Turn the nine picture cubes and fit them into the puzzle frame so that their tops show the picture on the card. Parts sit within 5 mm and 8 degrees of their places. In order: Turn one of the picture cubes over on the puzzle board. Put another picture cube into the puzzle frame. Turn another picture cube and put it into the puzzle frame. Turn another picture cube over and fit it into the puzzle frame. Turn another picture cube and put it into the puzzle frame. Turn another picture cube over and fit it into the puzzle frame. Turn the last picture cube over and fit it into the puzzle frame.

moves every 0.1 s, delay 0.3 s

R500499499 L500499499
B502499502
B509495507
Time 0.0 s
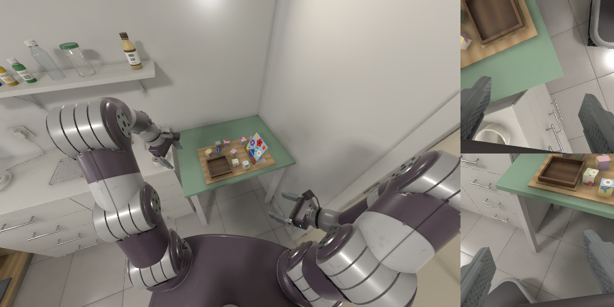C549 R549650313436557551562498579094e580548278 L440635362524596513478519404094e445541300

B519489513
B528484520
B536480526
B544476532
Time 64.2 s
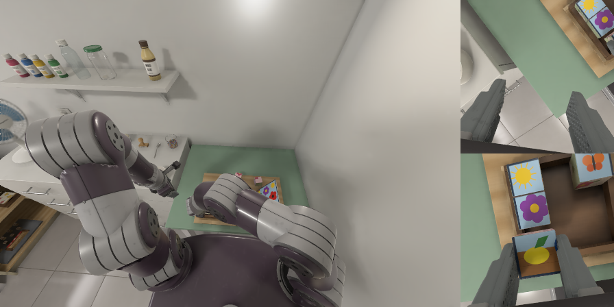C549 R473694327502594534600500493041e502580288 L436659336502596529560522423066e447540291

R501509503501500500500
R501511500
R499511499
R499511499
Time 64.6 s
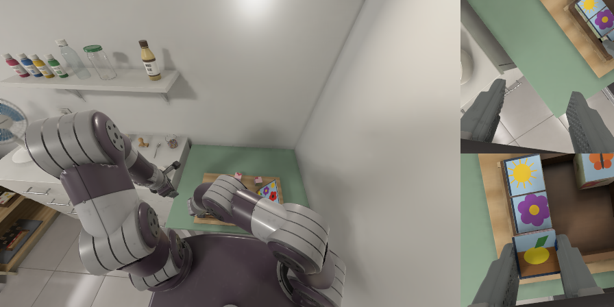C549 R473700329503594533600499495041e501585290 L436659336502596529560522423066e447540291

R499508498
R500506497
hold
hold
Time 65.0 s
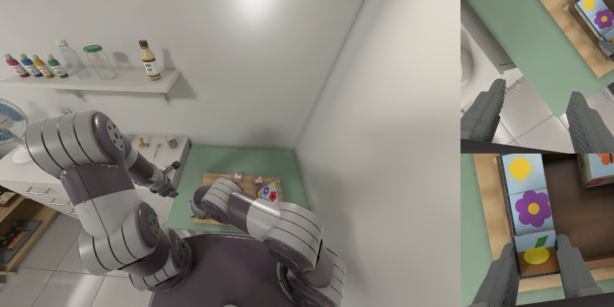C549 R473705329503594534600498495041e500589290 L436659336502596529560522423066e447540291

hold
R500499499500500500510
R500499499500500500508
hold
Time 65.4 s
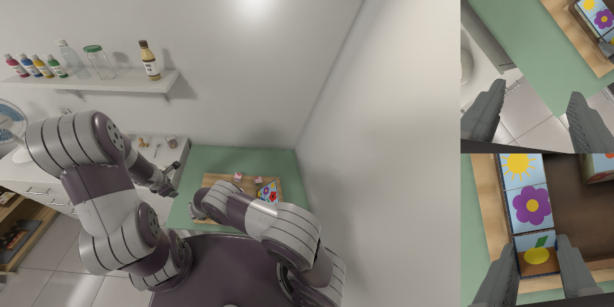C549 R472706328503594534600498495041e499591290 L436659336502596529560522423066e447540291

hold
R501492499
R501479499
R504465499500500501509 L506501501500501501500
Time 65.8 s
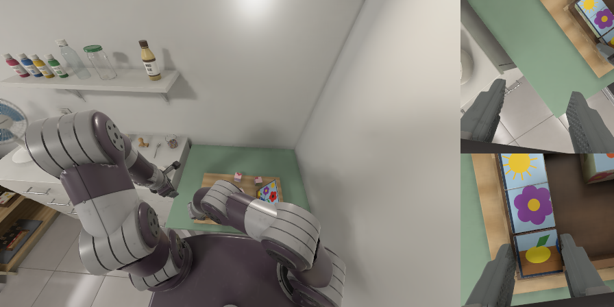C549 R472706328504594534600498495049e499591290 L436659336502596529560522423066e447540291

R511455499499501503500 L514506504501502502500
R523454499499503505508 L522510507501503504500
R536460500499505508500 L526512509502506507500
R545468500498507510500 L527512509502508509500
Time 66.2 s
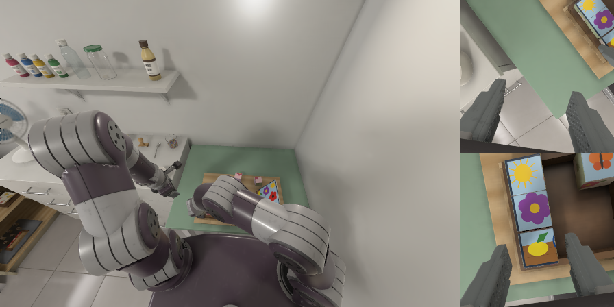C549 R473696328502594534600500495058e501584289 L438659336502596529559523422066e448541291

R548473500498508511500 L526511509502508510500
R549475500498508511500 L519508507501517511500
R550475500498509510500 L509503503499533513500
R551475500498509508500 L502500500497544515500
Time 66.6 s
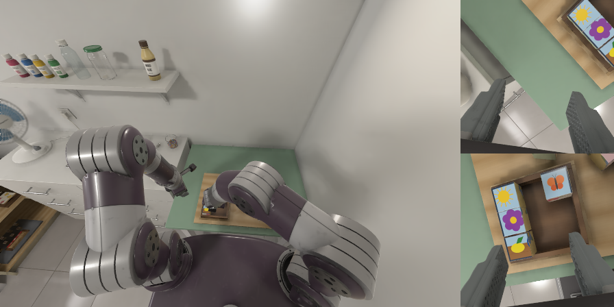C549 R487680328492594532598513487066e516567287 L448665340494595531549530418066e454547292

R551475500498509507500 L500499499496547516500
R551476500499510505500 L500499499496547517500
R551475500500511503500 L501499500495547517500
R551475500501511502500 L501499500495547517500
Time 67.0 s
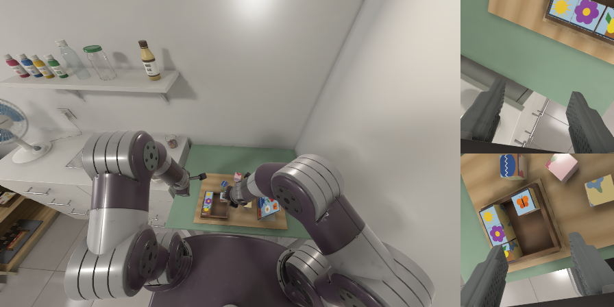C549 R508669329482593531593527475066e535556282 L451667342491594533498533406066e457550292

R552475500501511500500 L500500499495548516500
R553475499502511498500 L500499499496547516500
R553474499503512497500 L500499499496547517500
R553473499504513495500 L508503503497539516500
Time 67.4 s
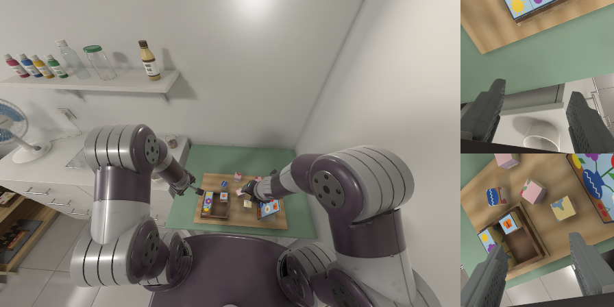C549 R528659329481592534586533461066e546545278 L451667342491594533431518430066e457548295

R553473500504513494500 L521511508499526513500
R552474501505512494500 L532517512501517510500
R551475501505510495500 L537519514501515508500
R547476500504508495500 L538520515501515505500
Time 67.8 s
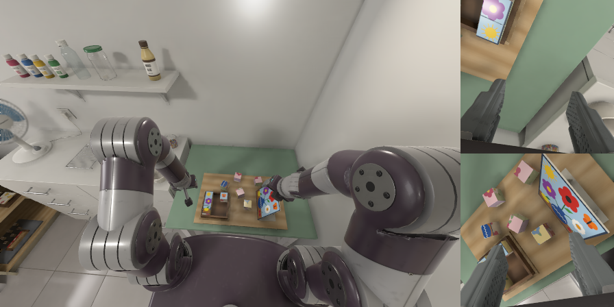C549 R550648329490591541580532449066e553536271 L453668343490594533401495484066e458547299

R541479499502506496500 L539520515501516500500
R531484499 L539520515502517496500
R517492499500502498500 L537518515502518493500
L534518514502517491500
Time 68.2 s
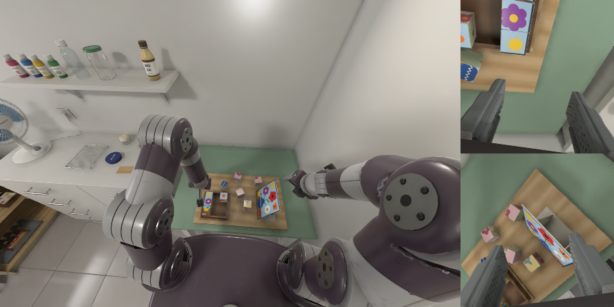C549 R569638329501588548575531441066e554532262 L468676349488592537401484507066e469554310

R500499499 L531518513503516490500
L528520513503514490500
L523522512502510492500
L516521511501506494500
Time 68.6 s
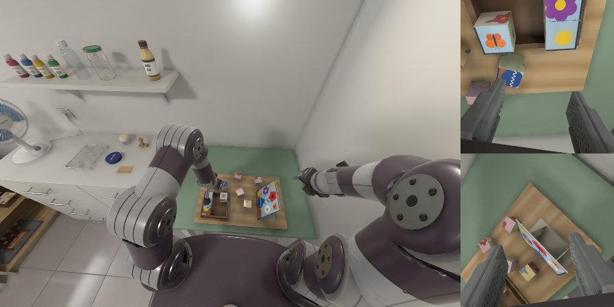C549 R575635329503588548574530440066e554531260 L483685355506591540406492532066e474564314

L508512506
hold
hold
hold
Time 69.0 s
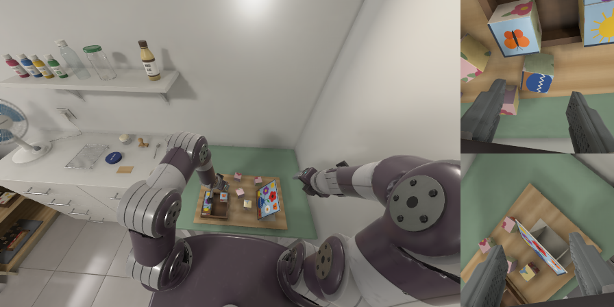C549 R575635329504588548574530439066e554531260 L492694360520589540411500545066e475574319

hold
hold
L498500500
hold
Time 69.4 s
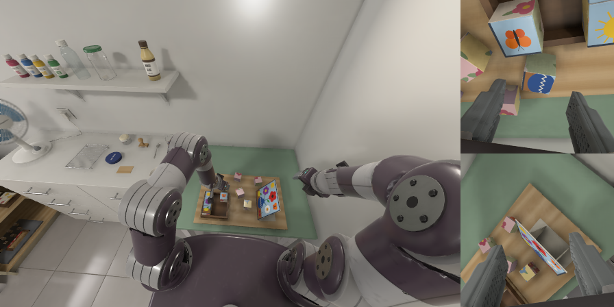C549 R576635329504588548574530439066e554531260 L492694360520589541410500544066e475575320

L499499499
hold
hold
L503507506500499500500
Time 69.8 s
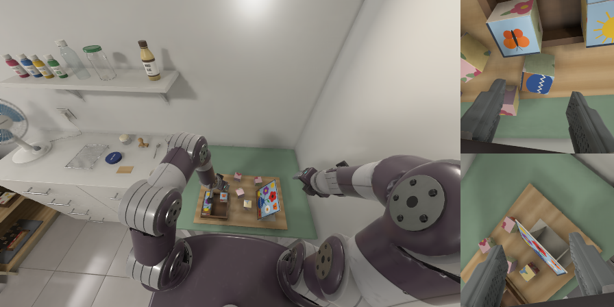C549 R576635329504588548574530439066e554531260 L492694360520589541410500544066e474575320

L506516512
L507522514
L506523514
L505519510
L503514506
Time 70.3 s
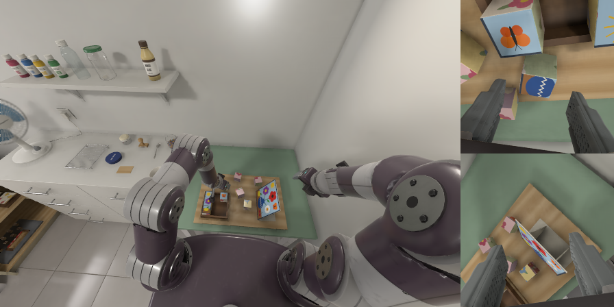C549 R576635329504588548574530439066e554531260 L493699364520589540410500543066e475579322

L502507502
L500502500
hold
L499499500500500500460
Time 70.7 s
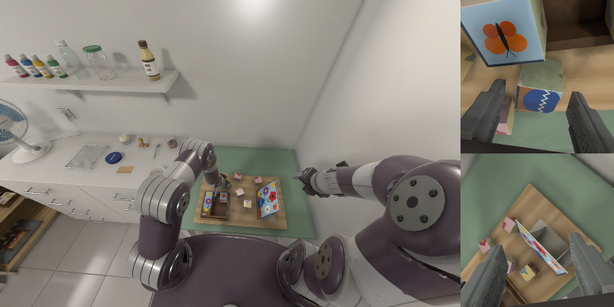C549 R576635329504588548574530439066e554531260 L495707368520589540410500543066e477587326

L500499500500500500460
L500499499500500500460
L500499499500500500490
L500499499500500500490
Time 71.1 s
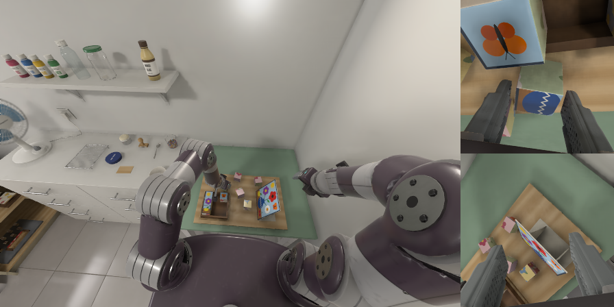C549 R576635329504588548574530439066e554531260 L495707368520589540410500543042e477588326

L500499499500500500490
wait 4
L499483499500500500504
L499467499500501500500
L498461495501506500500
L497464490501513501500
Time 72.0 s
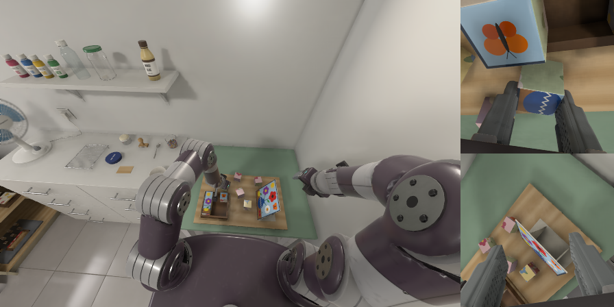C549 R576635329504588548574530439066e554531260 L495706368519589540410500543041e477588326

L496473483501517502500
L495483479501519502500
L494491476501520502500
L493495474500520501500
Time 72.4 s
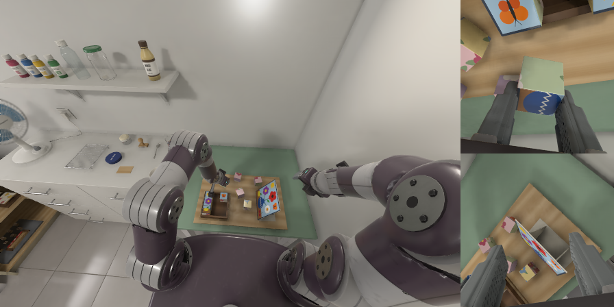C549 R576635329504588548574530439066e554531260 L495691366523589539416498554041e475575322

L492497473500520501500
L492498473500521501500
L493499473500521501500
L493500473499520501500
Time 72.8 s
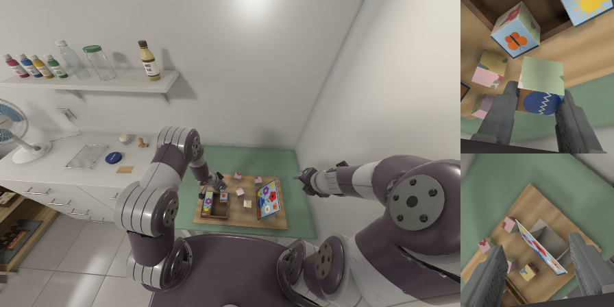C549 R576635329504588548574530439066e554531260 L492688356531589532434496575041e470569319

L492500473499520501500
L493500474499520500500
L493499475498520500500
L492500475497520500500
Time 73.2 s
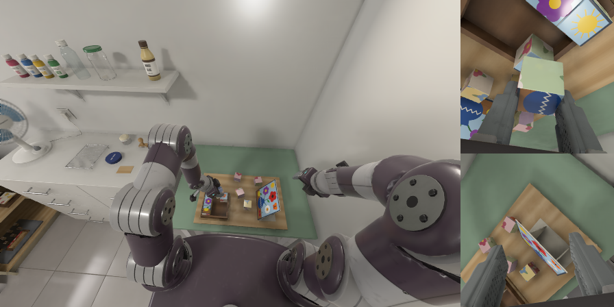C549 R576635329504588548574530439066e554531260 L489687345538590522459495591041e465567319

L492502474497520499500
L493505475498519498500
L494510479498515498500
L495514483498510499500
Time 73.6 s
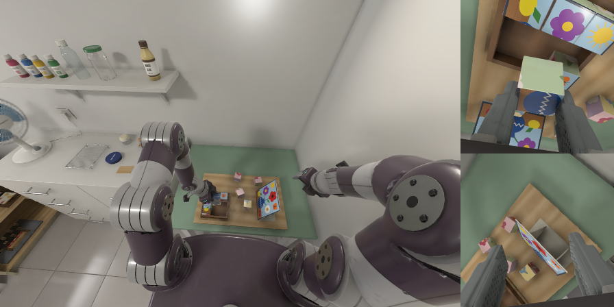C549 R576635329504588548574530439066e554531260 L486687335543590508487497599041e461566321

L497511491
L499504497500501500500
hold
hold
